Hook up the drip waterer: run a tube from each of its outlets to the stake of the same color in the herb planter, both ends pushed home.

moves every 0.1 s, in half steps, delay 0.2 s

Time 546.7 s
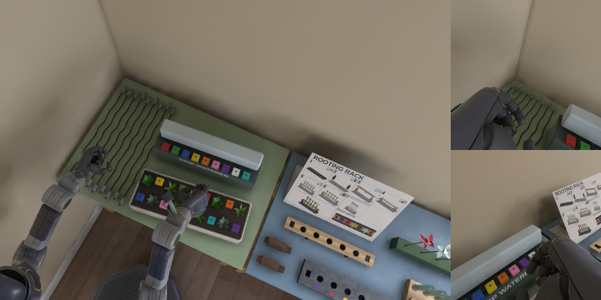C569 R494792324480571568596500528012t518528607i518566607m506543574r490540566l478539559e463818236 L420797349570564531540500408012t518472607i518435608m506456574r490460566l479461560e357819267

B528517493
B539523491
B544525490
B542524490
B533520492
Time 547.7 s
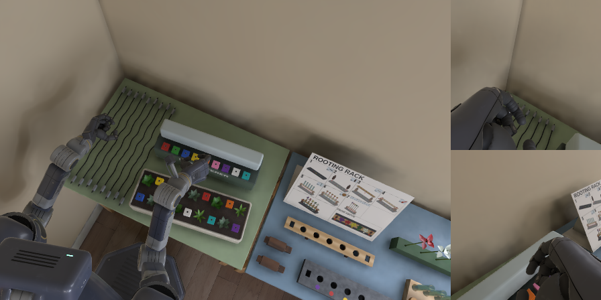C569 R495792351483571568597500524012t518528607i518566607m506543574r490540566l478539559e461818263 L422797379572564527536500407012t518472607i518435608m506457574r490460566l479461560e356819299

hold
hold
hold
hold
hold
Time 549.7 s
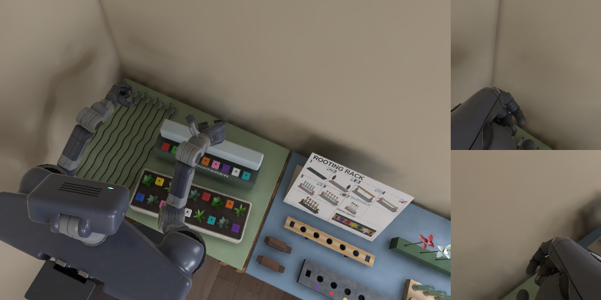C569 R510792388483571568597500524012t518528607i518566607m506543574r490540566l478539559e475818300 L437797416571564528536500407012t518472607i518435608m506457574r490460566l479461560e370819335

hold
hold
hold
hold
hold
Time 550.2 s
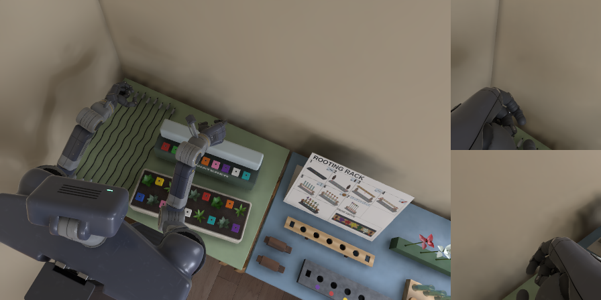C569 R509791387483571568597500524012t518528607i518566607m506543574r490540566l478539559e476818300 L437796415572564528536500407012t518472607i518435608m506457574r490460566l479461560e371819335

hold
hold
hold
Le514506497
Le533514493
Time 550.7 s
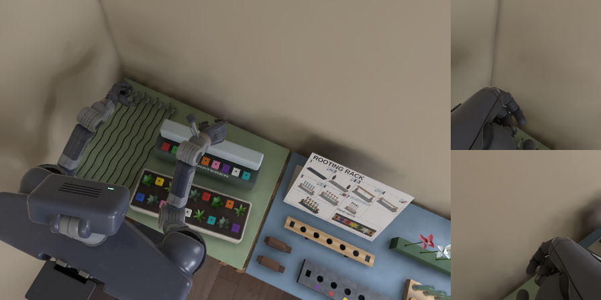C569 R510792387483571568597500524012t518528607i518566607m506543574r490540566l478539559e476818300 L437796415572564528536500407012t518472607i518435608m506457574r490460566l479461560e371819335

Le543516490
Le543514488
Le541512489
Le539510491
Le537508491
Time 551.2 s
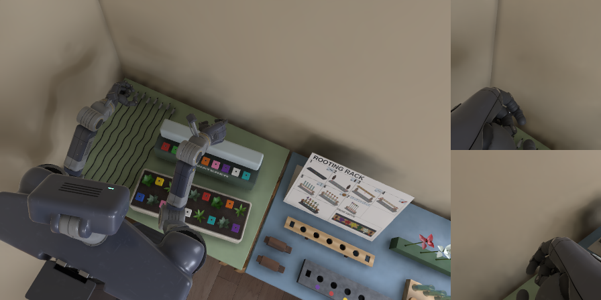C569 R510792387483571568597500524012t518528607i518566607m506543574r490540566l478539559e476818300 L437797415572564528536500407012t518472607i518435608m506457574r490460566l479461560e379822333

Le533506493
hold
hold
hold
L502502500504504502500
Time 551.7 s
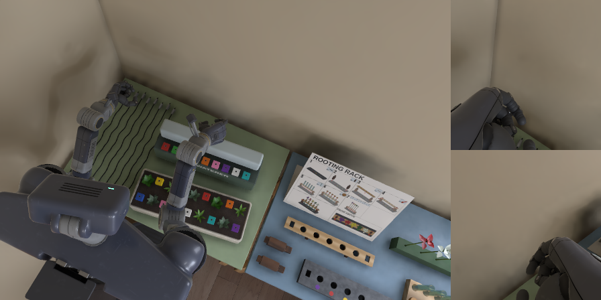C569 R510792387483571568597500524012t518528607i518566607m506543574r490540566l478539559e476818300 L437797415572564528536500407012t518472607i518435608m506457574r490460566l479461560e387825331

L506506501506508504500
L508510503507512507500
L510512503509516509500
L512514505513518511500
L513518507515522513500
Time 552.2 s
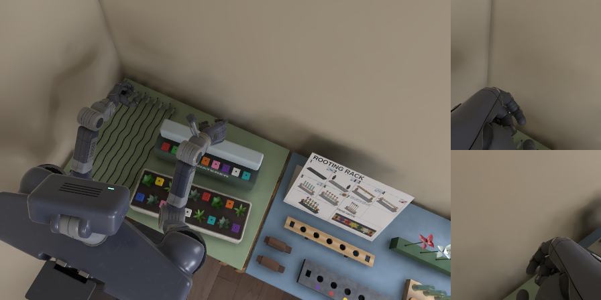C569 R510792387483571568597500524012t518528607i518566607m506543574r490540566l478539559e476818300 L438798416571566526531504405012t518472607i518435608m506457574r490460566l479461560e387825330

L515522507517526515500
L515524509517528515500
L517524510517528515500
L517522510519528516500
L515522509519528516500
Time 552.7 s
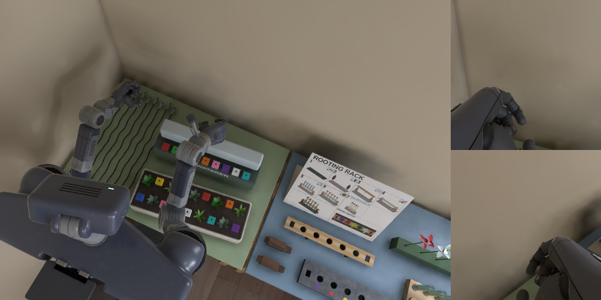C569 R510792387483571568597500524012t518528607i518566607m506543574r490540566l478539559e476818300 L442804418567571520508520402012t518472607i518435608m506457574r490460566l479461560e386825328

L515522507519526516500
L517524508519526518500
L517524508519528518500
L517524510519528516500
L517524510517528515500
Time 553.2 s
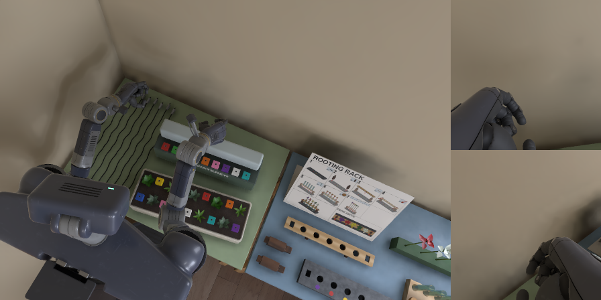C569 R510792387483571568597500524012t518528607i518566607m506543574r490540566l478539559e476818300 L446811421560579516478535409012t518472607i518435608m506457574r490460566l479461560e384825330

L517524508517528517500
L517522508519528518500
L517524508519528516500
L517524508519528516500
L517524508519528516500
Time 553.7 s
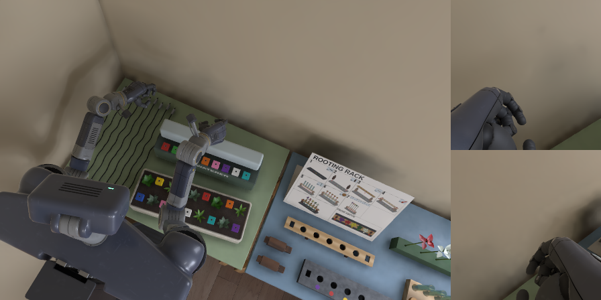C569 R510792387483571568597500524012t518528607i518566607m506543574r490540566l478539559e476818300 L450819424551585514449543425012t518472607i518435608m506457574r490460566l479461560e382822336

L517524508519528518500
L517522508519528518500
L518522506517528515500
L518524506517528515500
L517524508519528518500
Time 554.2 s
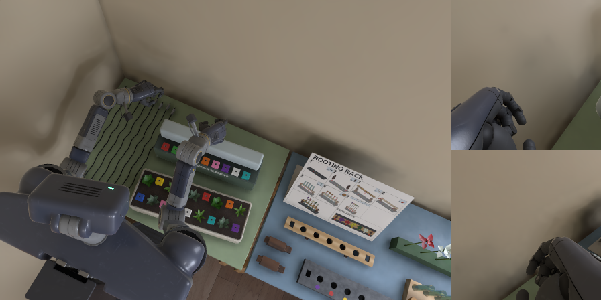C569 R510792387483571568597500524012t518528607i518566607m506543574r490540566l478539559e476818300 L454826428541590517425544450012t518472607i518435608m506457574r490460566l479461560e380818343

L517524508519528518500
L517524508519528516500
L517524508517528515500
L518524506517528515500
L518524506519528516500
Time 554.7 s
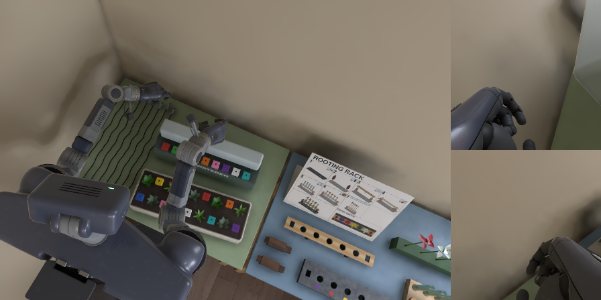C569 R510792387483571568597500524012t518528607i518566607m506543574r490540566l478539559e476818300 L459834431531592523408536482012t518472607i518435608m506457574r490460566l479461560e382812353

L518524506519526518500
L518526506519526518500
L515524507519528516500
L515524507517528515500
L518524506517528515500
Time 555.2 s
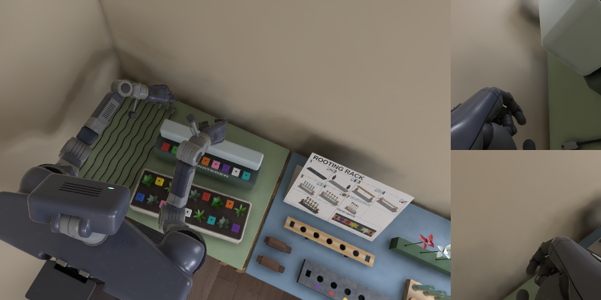C569 R510792387483571568597500524012t518528607i518566607m506543574r490540566l478539559e476818300 L463840433524592530403523509012t518472607i518435608m506457574r490460566l479461560e385808359

L516522505517526515500
L514522505515522513500
L510528503511518511500
L508536501509512509500
L504538498506506504500
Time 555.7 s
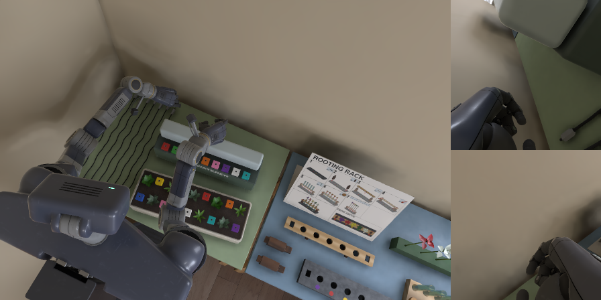C569 R510792387483571568597500524012t518528607i518566607m506543574r490540566l478539559e476818300 L467847436520590539407505535012t518472607i518435608m506457574r490460566l479461560e391802365

L502534498
L500518498
hold
hold
hold
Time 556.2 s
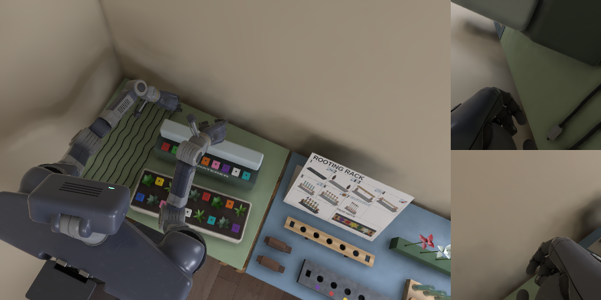C569 R510792387483571568597500524012t518528607i518566607m506543574r490540566l478539559e476818300 L468856437519589541409500541012t518472607i518435608m506457574r490460566l479461560e395802365

hold
L500504496506502499500
L499510494510502495500e489512491
L497514494515500493500
L499514494519500492500
L499518492521502492500
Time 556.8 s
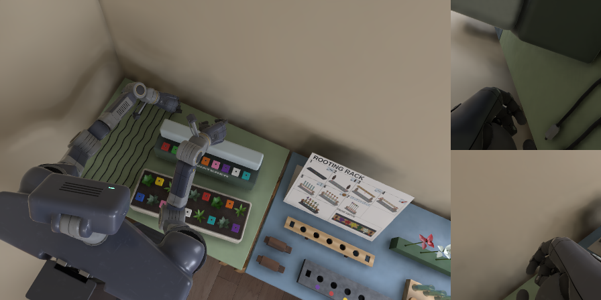C569 R510792387483571568597500524012t518528607i518566607m506543574r490540566l478539559e476818300 L468858436521587545409500542012t518472607i518435608m506457574r490460566l479461560e394803364

L499518492519502492500
L499522494517500491500
L500524496513500493500
L500526496
L500524496504500500500
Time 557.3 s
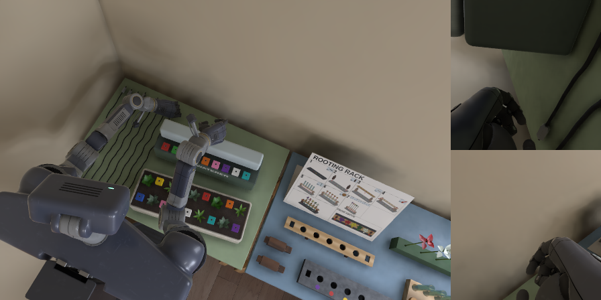C569 R510792387483571568597500524012t518528607i518566607m506543574r490540566l478539559e476818300 L468863436528576559409500542012t518472607i518435608m506457574r490460566l479461560e390811356

L502526496512500505500
L504524494517502510500
L503514494511502509500
hold
Li500499500
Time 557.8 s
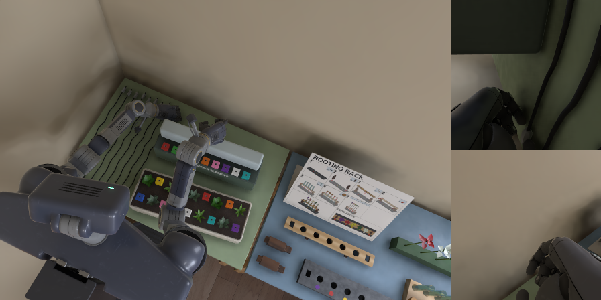C569 R510792387483571568597500524012t518528607i518566607m506543574r490540566l478539559e476818300 L469869436526571566410493543012t518473607i518435608m506457574r490460566l479461560e392813353

L500504498500500500500
hold
L500504496i500498501
Li499498501
hold
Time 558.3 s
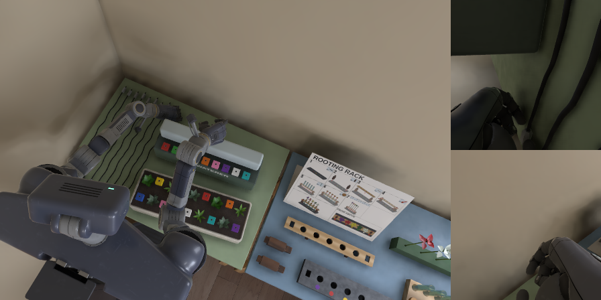C569 R510792387483571568597500524012t518528607i518566607m506543574r490540566l478539559e476818300 L469870436525570567410492543012t518473607i518435607m506457574r490460566l479461560e392813353

Li499498502
Lt499499500
L498504496
L496504498i499497502
hold
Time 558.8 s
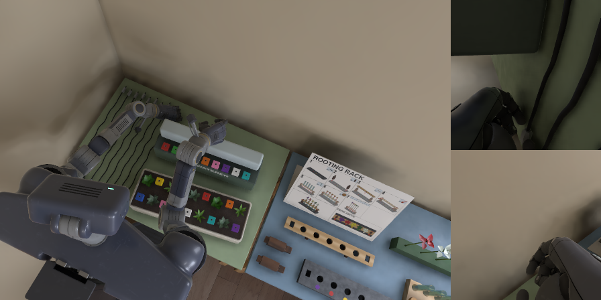C569 R510792387483571568597500524012t518528607i518566607m506543574r490540566l478539559e476818300 L469870436525570567410492543012t517472607i517435607m506457574r490460566l479461560e392813353

hold
L498504498
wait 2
Lt501495500i500504501
hold
Li501505500
Li501505500
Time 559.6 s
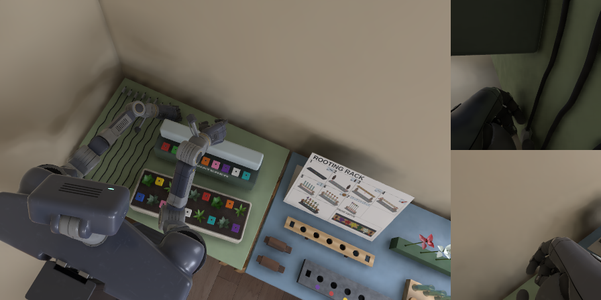C569 R510792387483571568597500524012t518528607i518566607m506543574r490540566l478539559e476818300 L468869436526570566410492543011t517471607i517434608m506457574r490460566l479461560e392813353

Li501505500
Lt500499500i501505500
Lt500498500i501505500
Lt500499499i500503499
Lt501487493i502513493m500500498r500500498l500500498
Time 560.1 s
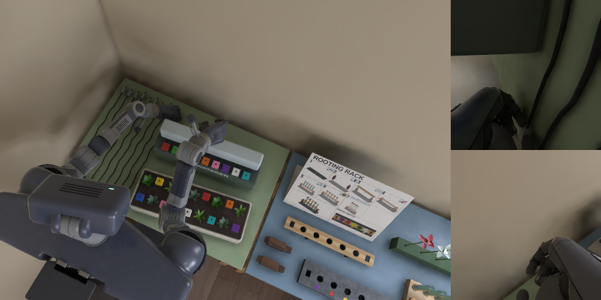C569 R510792387483571568597500524012t518528607i518566607m506543574r490540566l478539559e476818300 L469869436526570567410492543004t518467607i518440608m506457574r490460566l479461560e392813353

Lt503477485i505521485m500500497r500500497l501500497
L496502498t504473480i506525480m500500497
L496496498t504472479i506526480m500500497r500500497l501499497
L498492498t504473480m500500497r500500497
Lt503475482i505524483m500500497l500500498
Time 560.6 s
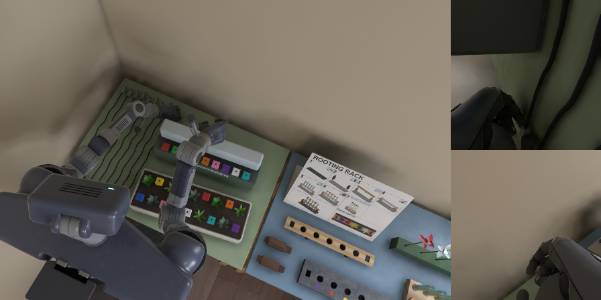C569 R510792387483571568597500524012t518528607i518566607m506543574r490540566l478539559e476818300 L468869436525570567410492543001t518465606i518441607m507457571r490460564l479461557e392813353

Lt502479486i504521486m500500497r500500497l500500498
Lt502483489i503518489m500500497l500500498
Lt501487492i502514492m500500497r500499497l500499498
L500492498t501489493i502512493m500500497r500499497l500499498
L500478498t501490494m500500497l500499498
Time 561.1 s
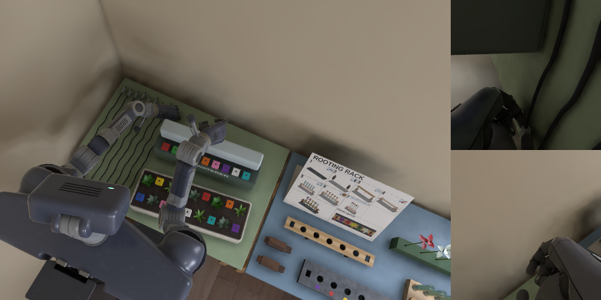C569 R510792387483571568597500524012t518528607i518566607m506543574r490540566l478539559e476818300 L468869436525570566410492543001t518464607i519441608m507456567r490460559l479460554e391813353

L498466496i497510493m500499498r499499498
L498450496498498498500t502491495i499510494l500499499
L499444494497494494500t502491495i500509495m500499499r499499499e482498502
L495448490491488487500t502491495r500498499
L493456485488484481500
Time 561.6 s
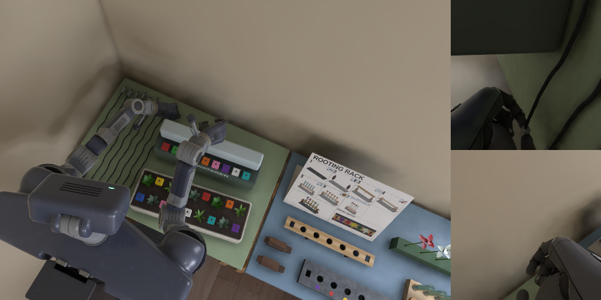C569 R510792387483571568597500524012t518528607i518566607m506543574r490540566l478539559e476818300 L468862436525571566410493542002t517465606i518442608m507456563r490458556l478459551e389813353

L491464483484480477500i502508495
L492466481484478475500t501492496
L492466481484478473500
L492466481484478473500
L492466481484478475500
